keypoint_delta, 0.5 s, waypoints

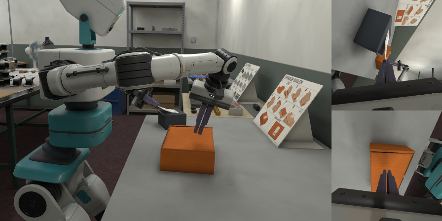R 119 289 994, -20 91 37, -96 -26 11, 4. L -36 312 1481, 58 17 -80, 48 -87 16, 0. Base. Camera 421, 1 22 97, 100 -2 0

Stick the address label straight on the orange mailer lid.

R500500500504501499495499500 L497448504497504499501497501 B500500500
